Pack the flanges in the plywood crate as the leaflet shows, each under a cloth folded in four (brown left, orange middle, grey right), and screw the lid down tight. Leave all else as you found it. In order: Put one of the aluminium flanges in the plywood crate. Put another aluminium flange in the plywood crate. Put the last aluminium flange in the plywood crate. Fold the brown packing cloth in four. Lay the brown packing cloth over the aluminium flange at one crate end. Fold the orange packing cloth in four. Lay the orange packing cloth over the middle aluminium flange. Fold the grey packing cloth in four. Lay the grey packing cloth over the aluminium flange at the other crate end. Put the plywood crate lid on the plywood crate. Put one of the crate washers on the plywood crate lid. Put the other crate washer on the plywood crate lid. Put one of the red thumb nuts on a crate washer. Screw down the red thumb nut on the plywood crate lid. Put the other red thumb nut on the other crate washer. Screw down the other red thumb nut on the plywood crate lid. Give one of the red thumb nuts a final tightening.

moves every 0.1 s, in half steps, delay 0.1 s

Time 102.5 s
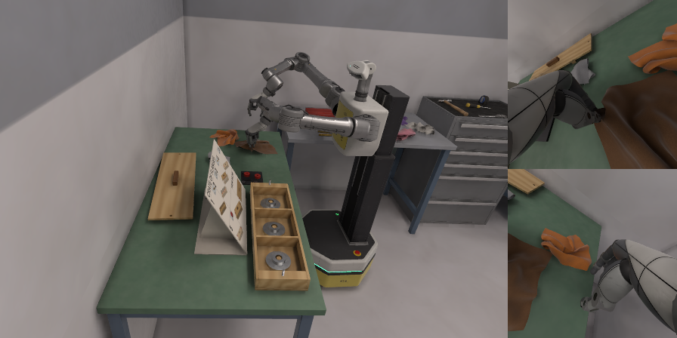C530 R514680721501600500401501511031t513516634i516580636m507547580r489544571e585608790 L510701654500600500590500543000t517459635i518444636m507452568r489453560e553630582

R497504473500498502500t499500500i500494499 L501500452500514500500t504468486e512506443
R497506473500498502500t500497500i500499500 L501502452500514500500t504468486
R499506474500496500500t500499500 L502502450500514500500t504468486
R499504476i500501500 L502502450500514500500t504468486
R497504475500498500500t501511499i501490498m500500498r500500498 L501502452500514500500t504468486
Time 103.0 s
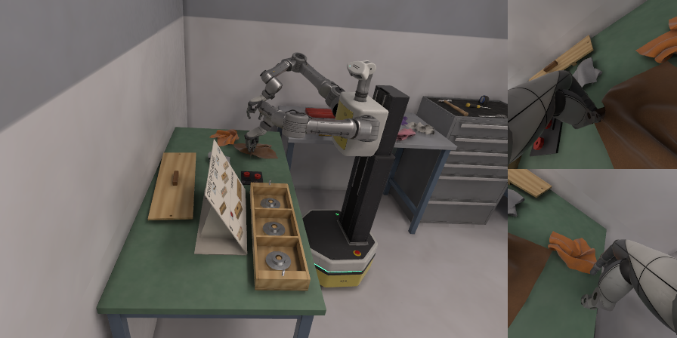C530 R512682714500600500400500509028t513518634i517578636m507547580r489544571e579609786 L510702641499600500595500530000t517459635i518443636m507452568r489453560e557630567

R497504475502498502500t500501500i499500500m500501500r500500499 L501502454500514498500t504468486
R498504480t500502500m500500501r500500501 L500502460500512498500t504468486
R500504484500498500500i499506501m500500501r500500501 L500502468500510500500t504468486
R499502488t500501500i500502500 L501500476t504468486
R501500492500498500500 L502498484500504500500t504468486
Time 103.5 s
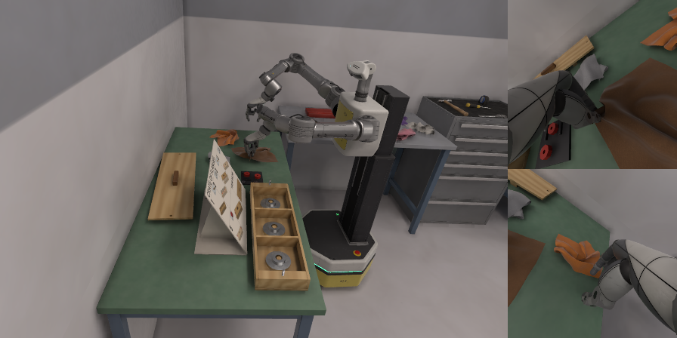C530 R511683710500600500400500507024t514522634i516579636m507547580r489544571e575609783 L509703632500600500598500521000t517459635i518443636m507452568r489453560e561630557

L503498492t504468486
Lt504468486
R502498498 Lt504468486
Lt504468486
L502500496t504468486
L503504490502502502500t504468486
L502508484t504468486
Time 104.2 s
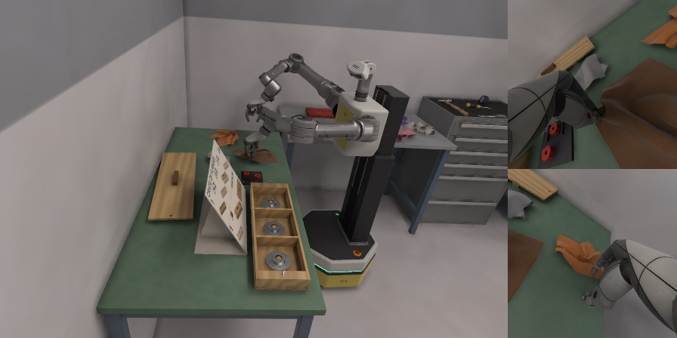C530 R511683709500600500400500507024t514522634i516579635m507547580r489544571e575609783 L510703631500600500598500519000t517459635i518443636m507452568r489453560e562630555

L503514476500502500500t504468486
L503516472500504500500t504468486
L503518470t504468486
L503516472500502500500t504468486
L502512478500502500500t504468486
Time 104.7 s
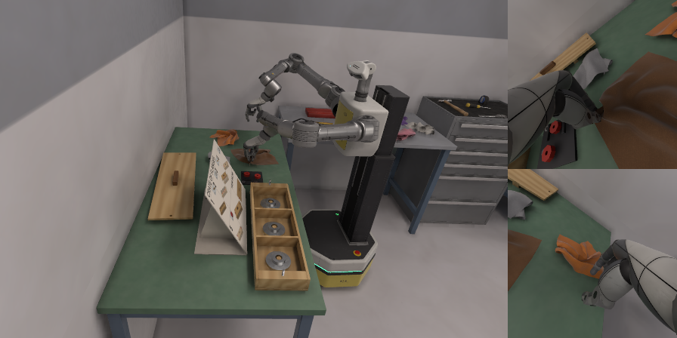C530 R511683709500600500400500507024t514522634i516579635m507547580r489544571e575609783 L510708624500600500599500517000t517459635i518443636m507452568r489453560e565632549

L502506486t504468486
Lt504468486
L502500498t504468486
Lt504468486
Lt504468486
Lt504468486
L502500498t504468486
L502504498t504468486
